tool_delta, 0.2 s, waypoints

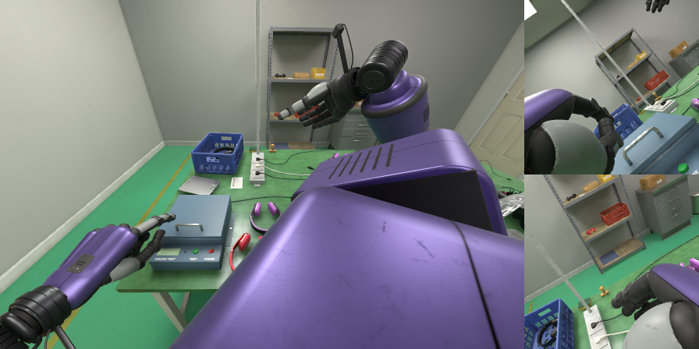R 133 187 733, -75 56 36, 54 18 82, 168, tips 26 -18 216, 37 182 218, 7 183 219, -22 184 213, -49 181 180. L -359 537 352, 9 80 60, -17 61 -78, 0, tips 58 -136 165, 51 -192 212, 9 -70 112, -17 -66 103, -38 -65 96. Camera 707, 1 55 83, 100 -1 0

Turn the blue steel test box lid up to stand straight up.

R500500500500500500500 L501500502500500500500t500500500i500500499m500500500r500500500l501500501
